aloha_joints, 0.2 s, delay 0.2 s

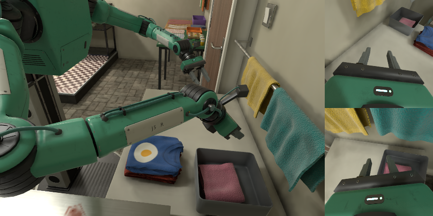R joints 59 51 -66 94 63 -43 20, 739 -251 197, 63 39 -67, 42 -90 -12, 45. L joints 60 47 -75 103 65 -29 -5, 669 110 183, 53 -65 -54, -82 -55 -13, 50. Torso joints 685. Base. Camera 561 -734 571, -8 83 -55, 99 11 3
[1.046, 0.827, -1.313, 1.793, 1.131, -0.511, -0.081, 0.46, 1.036, 0.892, -1.144, 1.645, 1.107, -0.754, 0.350, 0.41, 0.685, 0.000, 0.000, 0.000]

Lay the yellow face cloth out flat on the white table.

[0.890, 0.728, -1.127, 1.714, 0.838, -0.379, 0.162, 0.46, 0.962, 0.892, -1.111, 1.650, 1.069, -0.491, 0.236, 0.41, 0.685, 0.000, 0.000, 0.000]
